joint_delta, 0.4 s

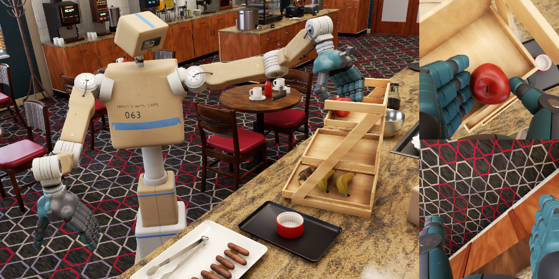R joints 55 16 60 18 -114 -81, 662 -241 1108, 0 0 -100, 0 100 0, 156, tips 0 -96 181, 43 93 184, 14 93 184, -14 93 184, -43 93 184. L joints 37 95 69 -101 97 -81, 484 732 1443, 43 19 -88, 42 -91 1, 64, tips 0 47 180, 43 -43 183, 14 -43 183, -14 -43 183, -43 -43 183. Torso joints 690. Camera 1748 207 1915, -91 4 -41, 8 100 -6

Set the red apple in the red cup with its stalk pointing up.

R499501501501500500500 L570475484450554488481t500489499i500505499m500505499r500507499l500505499
